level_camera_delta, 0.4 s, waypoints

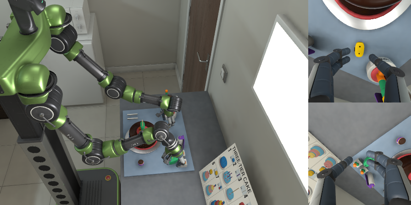R 92 1195 720, 0 100 1, -89 0 45, 32, tips 0 -25 146, 12 24 147, -12 24 147. L 76 1304 1083, 0 100 0, -52 0 85, 44, tips 0 31 146, 12 -30 146, -12 -30 147. Base. Camera 1370, 0 72 69, 100 0 0

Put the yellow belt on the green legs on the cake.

R500500500500500500499t500500500i500500500m500499500 L502536501500500500501t500500500i500500500m500500500 B499500500
